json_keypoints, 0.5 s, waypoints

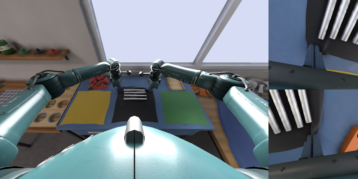R 545 -119 820, 4 5 -100, 100 0 4, 3. L 559 111 819, 4 -4 -100, -100 0 -4, 1. Base. Head 0 49. Camera 108 0 1319, 66 0 -75, 0 -100 0
{"right": {"points": [539.7, -125.5, 939.3, 533.6, -119.4, 819.1, 556.1, -119.3, 820.1]}, "left": {"points": [554.6, 115.9, 938.9, 548.5, 111.1, 818.7, 570.0, 111.0, 819.5]}, "base": [0.0, 0.0, 0.000], "head": [0.002, 0.851]}

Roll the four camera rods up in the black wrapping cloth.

{"right": {"points": [525.5, -128.0, 953.9, 530.3, -121.8, 833.5, 554.3, -121.7, 836.9]}, "left": {"points": [537.3, 116.7, 953.4, 542.1, 111.4, 833.1, 564.4, 111.3, 836.1]}, "base": [-0.2, 0.0, 0.000]}
